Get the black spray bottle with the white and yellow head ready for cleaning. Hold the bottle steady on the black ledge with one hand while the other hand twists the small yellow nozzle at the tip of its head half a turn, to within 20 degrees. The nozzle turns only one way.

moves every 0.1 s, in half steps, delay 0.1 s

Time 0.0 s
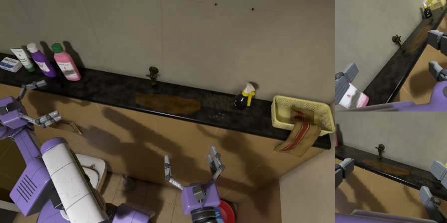C557 R518653303485508599599507515128e557725224 L395653357584507553548534419128e321721362

hold
R510502505 L509502508498502501500
R527506515500502500500 L523506522494504502500
R546512530498506499500 L546508535491508505500
R560516541498506499500 L566506541490512507500
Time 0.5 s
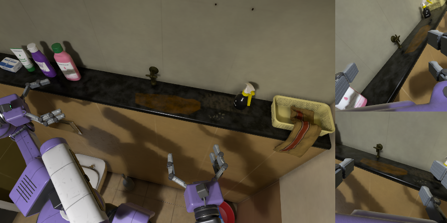C557 R522654305486508599599507514128e557726225 L398654360586509551546533417128e321722362

R568518549498508499500 L582498539490512507500
R572520554498510499500 L592490529489512505500
R573520556496510499500 L597480519489512505500
R572522560496512499500 L599474511489512505500
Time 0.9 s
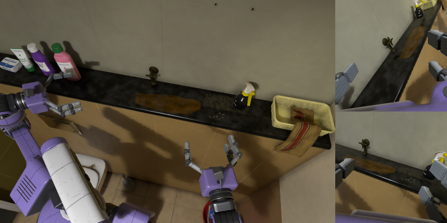C557 R537658317492511599600506508128e556728225 L417653368589519541536527411128e321715363

R567520564496512499500 L591474505491510505500
R560520564496512499500 L581476499493508504500e494404479
R555518561495514497500 L570476496494506502500e503412480
R552514558495514497500 L557476496496506501500e513434496
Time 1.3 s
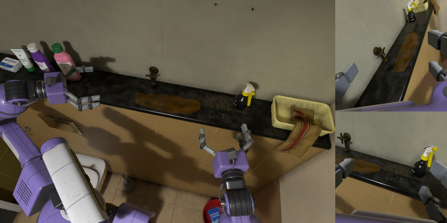C557 R551662331500515599600505500128e557725225 L436648370590526534529522407128e319692359

R550512556496512499500 L551478496498506501500e536462525
R553516561496512499500 L565478495494506502500e582480568
R562516569493514498500 L586474496493508504500e616478585
R568510568493514498500 L601466489493508504500
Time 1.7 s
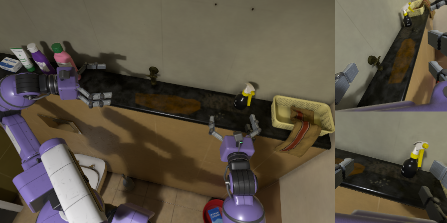C557 R562666344509519598599503491128e558717226 L449643369591529529525518405128e329682365

R570510561493514498500 L600468485493506504500
R565506550495512497500 L588470481495506504500
R557502539498512499500 L572476483497506503500
R544502531498510499500 L554484493496504501500
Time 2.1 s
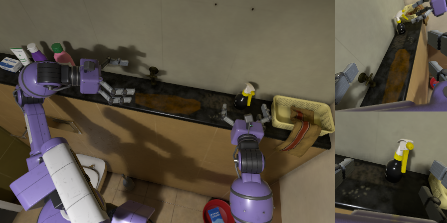C557 R577668357518525595598501481128e559703230 L470637366591534523519515403128e354673377

R531500522498506499500 L539488497498502501500
R518498511 L520494498
hold
hold
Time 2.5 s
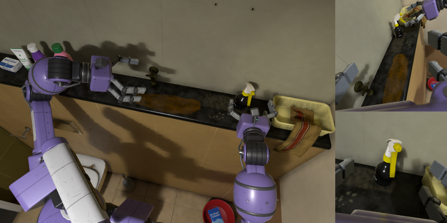C557 R583669361521526594598500478128e560699234 L478635366591536521517514402128e365669379

hold
hold
hold
L502500499
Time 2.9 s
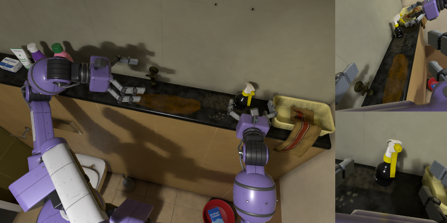C557 R583668361522526594597500478128e560699234 L477634366591535521518514403128e365670379

R500500500 L500500500
L500500500
hold
hold
R501516510500500500460
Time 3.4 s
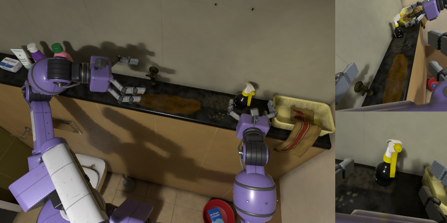C557 R583668361522526594597500478128e560699234 L477634366591535521518514403128e365670379

R502534520500500500460
R503550530500502500460
R504556536
R505550538
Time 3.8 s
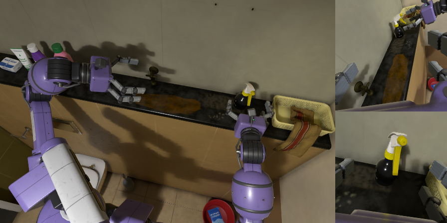C557 R583675365522526594597500477128e560702235 L477634366591535521518514403128e365670379

R505540538500500500460
R507528540500500500474
R510520541
R509514537
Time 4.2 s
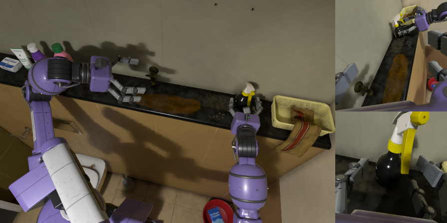C557 R584684374522526594597500477088e562708242 L477634366591535521518514403128e365670379

R508510529
R504504513
R501500502
hold
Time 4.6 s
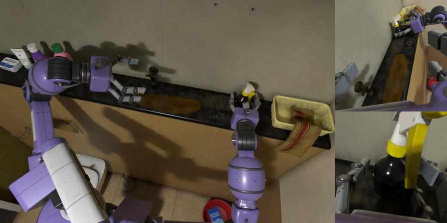C557 R586686380522526594597500477082e562711249 L478635366591535521518514403128e365670379

R500500500500500500474
hold
hold
hold
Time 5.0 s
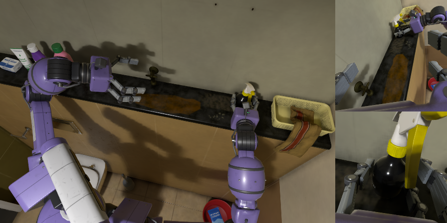C557 R586686380522526594597500477060e562711249 L477634366591535521518514403128e365670379

hold
R499500498500500500494
hold
hold
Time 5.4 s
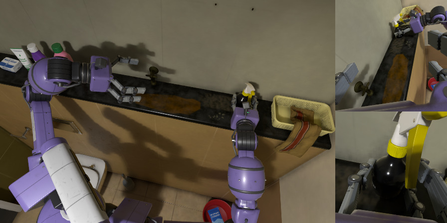C557 R586686380522526594597500477060e562711249 L477634366591535521518514403128e365670379

hold
hold
hold
hold
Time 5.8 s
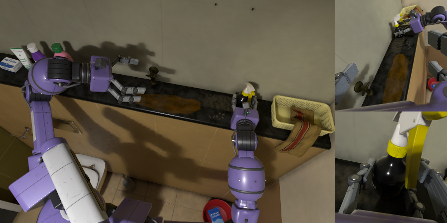C557 R586686380522526594597500477060e562711249 L477634366591535521518514403128e365670379

R499500498
hold
hold
hold
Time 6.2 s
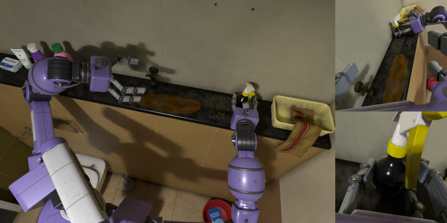C557 R586686380522526594597500477060e562711249 L477634366591535521518514403128e365670379

R497496497501494502500 L516496499498502507500
R492490494501486502500 L535492500496504514500
R489488491500480500500 L560490499495504520500
R485492490500476500500 L578492496495506526500
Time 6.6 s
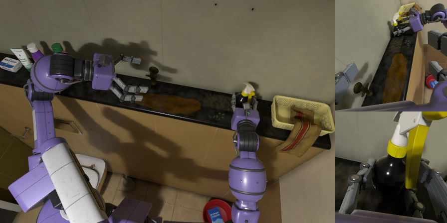C557 R584685379517526595598500482060e562711248 L481634366590540519515513402128e370667379

R482494487500470500500 L591498496494506529500
R480498487500468500500 L598506499493506527500
R480502489500472500500 L599518504494506523500
R483506490500476500500 L598526507495506518500
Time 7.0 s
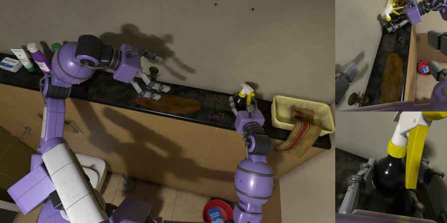C557 R580684377497526596600500503060e562714249 L500633366580559512508510401128e394657375

R488508493500482500500 L595534510496506514500
R490510495500488500500 L593540510495506510500
L589546513495506504500
L588550516496504501500
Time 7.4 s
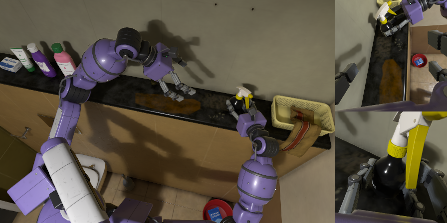C557 R578686375483526595599500517060e562717251 L521640367572569505501506400128e414655368

L585552521496504499500
L583554521497504497500
L584556523496504493500
L582556524495502491500
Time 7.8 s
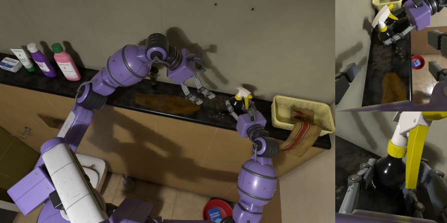C557 R577686375483526595598500518060e562717251 L540652371571570500497503400128e429660364

L573550522497502490500
R500500500 L560542520500502492500
L544532516500500492500
L529520512498500494500
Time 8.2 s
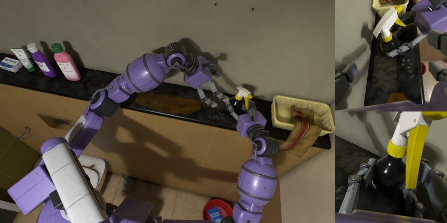C557 R577686375483526595598500517060e562717251 L555663376575566496494500400128e440666360

L512510507
L505502503
hold
hold
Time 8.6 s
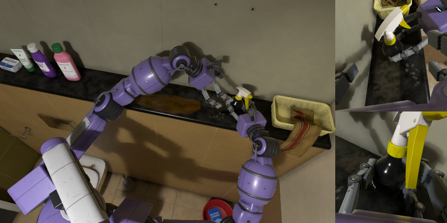C557 R577686375483526595598500517060e562717251 L559666377576565495494500400128e443668358

hold
hold
hold
L498498499
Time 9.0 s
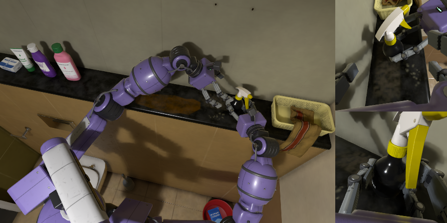C557 R577686375483526595598500518060e562718251 L559665377576565495494500400128e443668358

hold
hold
hold
R500500500500500500527 L500500500500500500460
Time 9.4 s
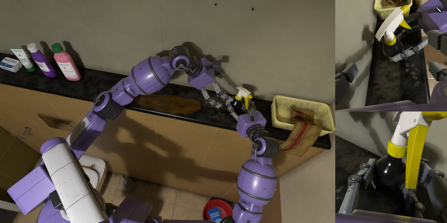C557 R577686375483526595598500518060e562718251 L559665377576564495494500400128e443668359

L500500500500500500460
L500500500500500500460
hold
hold
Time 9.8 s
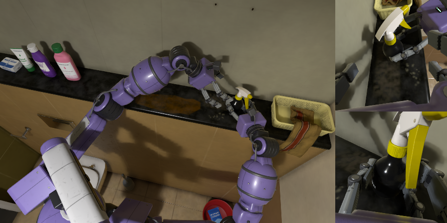C557 R577686375483526595598500517060e562718251 L559665377576565495494500400128e443668359

L502500499500500500463
hold
L500500500
R501498498
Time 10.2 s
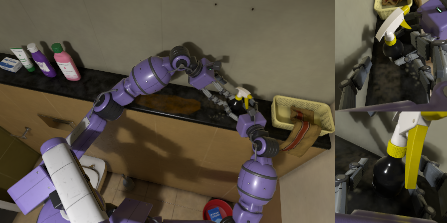C557 R577686375483526595598500517087e562718251 L559665377576565495494500400083e443668358

R503490482499500504500
R506480463497500511500
R510466441497502518500
R511458430494502523500
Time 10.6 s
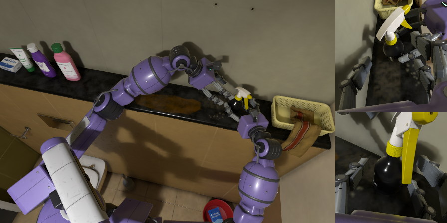C557 R578684371482526595598504517087e562716249 L559665378576565495494500400083e443668359

R511458436491502528500
R512464455491504534500 L502502499
R512474476492504536500 L511516501
R510480491491504534500 L523534502
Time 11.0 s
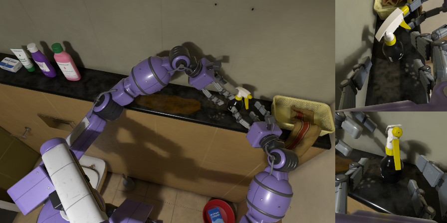C557 R581675358479527594596525514087e562710242 L559665377576564495494500400083e443668358

R510484499491504534500 L537550500
R510482499491504534500 L543556498
R510484497491504534500 L540550495
R510482497491504534500 L536542496
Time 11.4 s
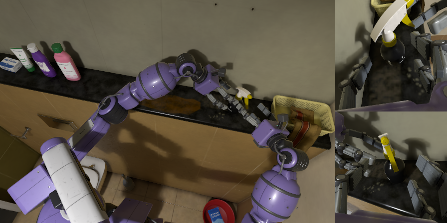C557 R583671357475528593586550508087e562706244 L566675377576565495494500400083e448673356

R508484498491504534500 L534536496
R508484498491504534500 L535534498
R510486497492506536500 L530526497
R510484497492506536479 L522520498502500499474
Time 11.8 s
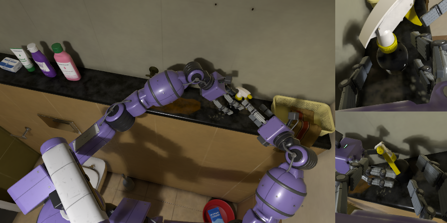C557 R585667356470527591570571502087e562702247 L574684376576564495494500400083e455675349

R508482498491504534500 L512510499
R506484500491504534500 L504506501
R506484500491504534500
R508484498491504534500 L500502500
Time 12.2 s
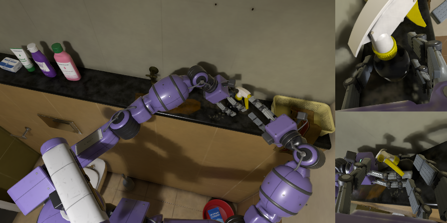C557 R587664355466525591548587494070e562700251 L577687376576564495494500400064e460675341

R510484497491504534500
R510484499491504534500
R510484497492504529500 L500504500500500500492
R508486498495504524500 L502508499
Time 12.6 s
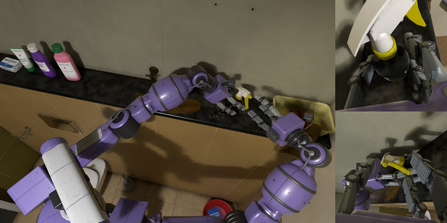C557 R589660355462522590524596486066e562697254 L577687376577564496494500400062e459675342

R506490498495504518500
R504494501498502513500 L502508499
hold
R502500499499500502500
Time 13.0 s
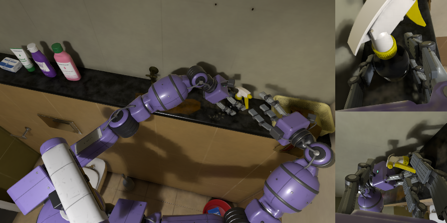C557 R590658355461520590509598482066e561695256 L577687376577564495494500400061e459676344

hold
hold
R496504514502500499462
R489506526 L502508499501502502500
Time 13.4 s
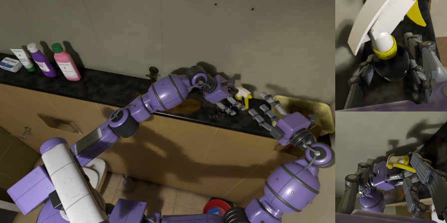C557 R590658354461520590508598481066e561695256 L577687376577564495494500400061e459676344

R488508531
R490506524 L502508499
R491504519
R495504518
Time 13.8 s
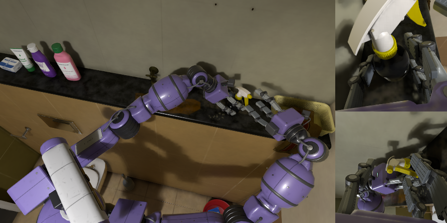C557 R587659360461520590508598482061e562697258 L577687376577564495493499400061e460675342

R497502511
hold
hold
R502500499500500500479
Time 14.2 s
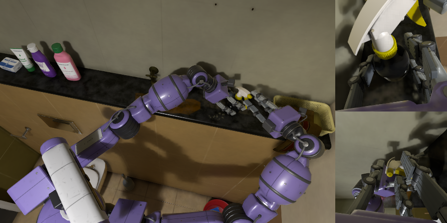C557 R586660363461520590508598482028e562697259 L577687376577564495493499400061e460675342

hold
hold
hold
hold
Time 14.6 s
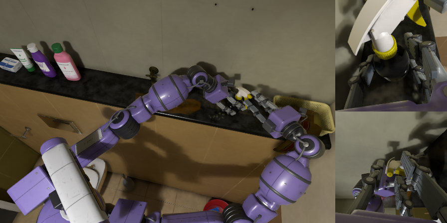C557 R586660362461520590508598482028e562697259 L577687376577564495493500400061e460675342

hold
hold
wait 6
R502502501
hold
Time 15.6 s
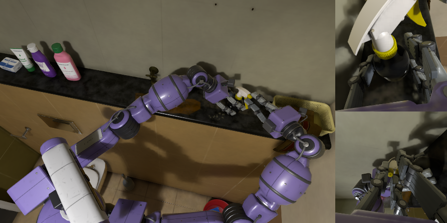C557 R586660362461520590508598482010e562697259 L577687376577564495493500400061e460675342

hold
R502500501506498484500
R501500502513494467500 Le495506512
R501500502518490455500
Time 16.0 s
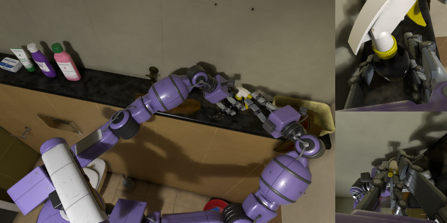C557 R586660362461520590516598486010e562697260 L577687376577564495494500400061e460675342

R501498502522488448500
R499498502524488439500
R499496502528486433500
R496496501531484426500
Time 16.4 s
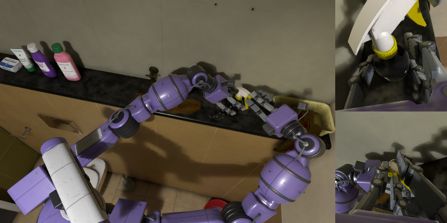C557 R586658362461520590555583505010e562698261 L577687376577564495494500400061e459675343

R494496502531482422500
R494498500534482417500
R494498500535482415500
R491500498537482414500
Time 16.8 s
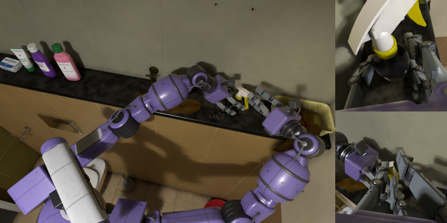C557 R584657362461520590589533531010e562699262 L577687376577564495494499400061e459675343

R491502498537480412500
R491504496535480413500
R493506496535480415500e499520511
R493506496534480417500 Le499504502
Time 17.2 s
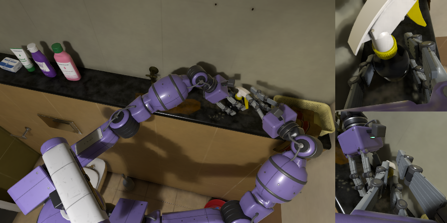C557 R582657361462520590582463543010e562703263 L577687376577564495494499400061e459675343

R493508498533482420500
R494508500530484425500
R498508499528484431500
R498508499526484438500
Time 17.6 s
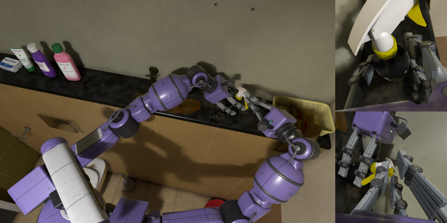C557 R581658360462520590546419537010e562707264 L577687376577564495493500400061e459676343

R498508501523486443500
R498508501519490451500
R500506500516492462500
R501504502508494479500
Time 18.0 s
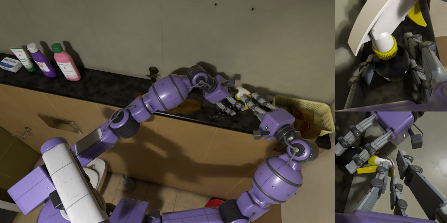C557 R580660360462520590500402521010e562709265 L577687376577564495493500400061e459675343

hold
hold
R501502502500500500500
hold
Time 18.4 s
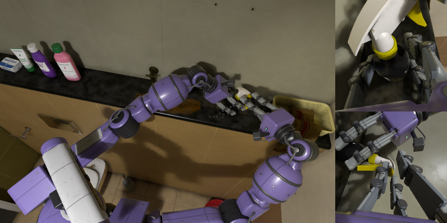C557 R580660360461520590494402519010e562710265 L577687376577564495493499400061e459675343

R499502502500500500519
hold
hold
R501502502
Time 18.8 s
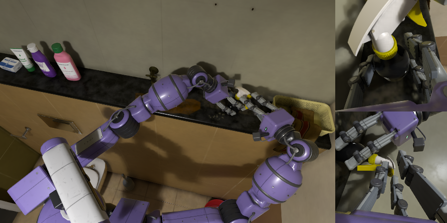C557 R580660360462520590494402519017e562710265 L577687376577564495493500400061e459675343

hold
hold
R503500497 L502508501502500501521
R508496483 L502506501
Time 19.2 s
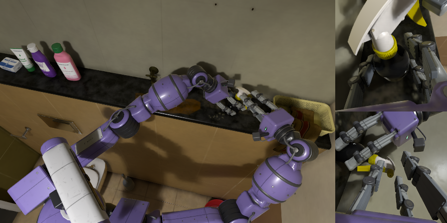C557 R580660360461520590494402519029e562710265 L577687376577564495493500400061e459675343

R515494466 L502504501e505498488
R522490454 Le504498491
R526486447 L502498499500500500500
R527480434
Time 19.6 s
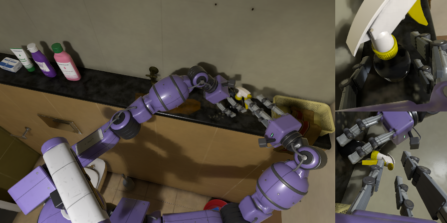C557 R584658352462519590494402518029e562709262 L578687376576564495493500400082e460675342

R528476425500500500540 L496498499e495502510
R529476427498500501540 L486488502e470508548
R528480438498500501540 L470474505e452508572
R519486457499500498540 L455462509
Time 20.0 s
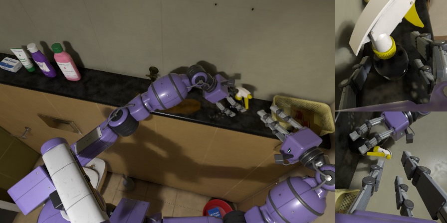C557 R591653336461519590494402519030e562703255 L576685376576564495494500400082e458675345

R511490472499500498540 L446450507
R506496486500500500530 L440442503
L442436502
L447438503
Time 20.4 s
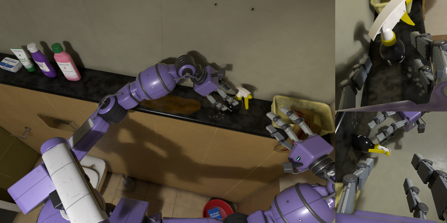C557 R593651330462519590494402518069e562699252 L564673377577564496494500400082e446673358

L454442505
L464456504
R500500500 L477470500
L490486501
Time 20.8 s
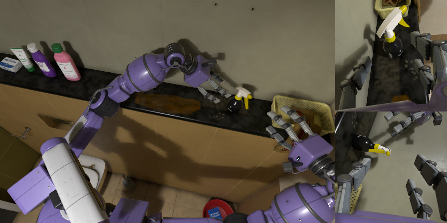C557 R593651331461519590494402518080e562700252 L554662378577564495493500400082e439668362

hold
hold
hold
hold
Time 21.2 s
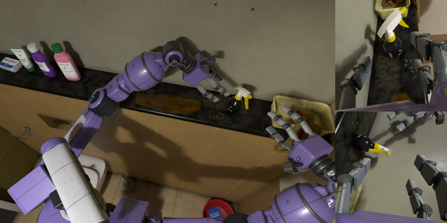C557 R593652331462519590494402518080e562700252 L554661378576564495493500400082e438667362

hold
L501502498
R500500500
hold
hold
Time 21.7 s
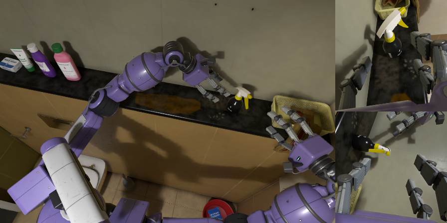C557 R593651331462519590494402518080e562700252 L554661377576564495493500400082e438667362

hold
hold
L500500500
R500500500
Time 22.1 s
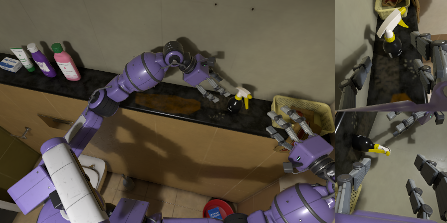C557 R593651331462519590494402518080e562700252 L554661377576564495493500400082e438667362

hold
hold
hold
hold
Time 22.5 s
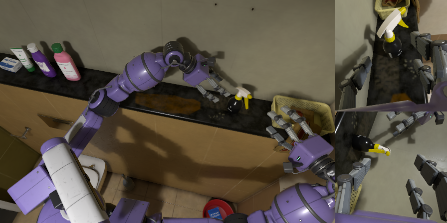C557 R593651331462519590494402518080e562700252 L554661377576564495493500400082e438667362

done
